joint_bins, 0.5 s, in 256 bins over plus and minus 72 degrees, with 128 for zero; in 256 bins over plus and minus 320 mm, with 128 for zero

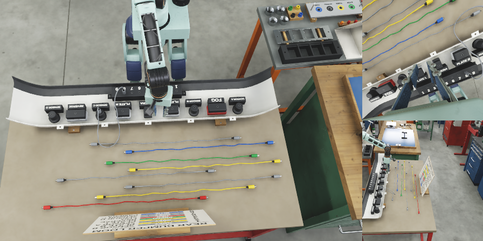R joints 16 29 21 95 -11 60 20, 535 0 157, -2 1 -100, -20 -98 0, 29. Torso joints 386. Base. Camera 1132 -18 1397, -41 8 -91, 8 100 5

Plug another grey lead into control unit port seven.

107 154 124 87 152 157 186 54 128 128 128 128
